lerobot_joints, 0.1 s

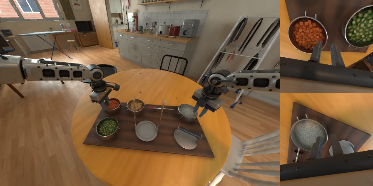R joints 107 46 -126 93 -78 66 -85, 477 -264 99, 0 0 -100, -81 -59 0, 24. L joints 103 46 -120 95 98 -69 -54, 469 244 100, 0 -1 -100, -99 16 0, 24. Torso joints 372. Base. Camera 125 10 496, 77 9 -63, 11 -99 0
{"right_j1.pos": 107.2, "right_j2.pos": 45.5, "right_j3.pos": -125.9, "right_j4.pos": 92.8, "right_j5.pos": -78.1, "right_j6.pos": 66.5, "right_j7.pos": -85.3, "right_grip.pos": 22, "left_j1.pos": 103.3, "left_j2.pos": 46.1, "left_j3.pos": -119.6, "left_j4.pos": 95.4, "left_j5.pos": 98.2, "left_j6.pos": -69.4, "left_j7.pos": -54.0, "left_grip.pos": 22, "t1.pos": 372.0, "forward.pos": 0.0, "left.pos": 0.0, "turn_left.pos": 0.0}

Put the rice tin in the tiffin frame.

{"right_j1.pos": 105.9, "right_j2.pos": 45.3, "right_j3.pos": -126.0, "right_j4.pos": 92.3, "right_j5.pos": -78.7, "right_j6.pos": 65.5, "right_j7.pos": -85.3, "right_grip.pos": 22, "left_j1.pos": 103.4, "left_j2.pos": 46.1, "left_j3.pos": -119.6, "left_j4.pos": 95.4, "left_j5.pos": 98.2, "left_j6.pos": -69.4, "left_j7.pos": -53.8, "left_grip.pos": 22, "t1.pos": 371.9, "forward.pos": 0.0, "left.pos": 0.0, "turn_left.pos": 0.0}
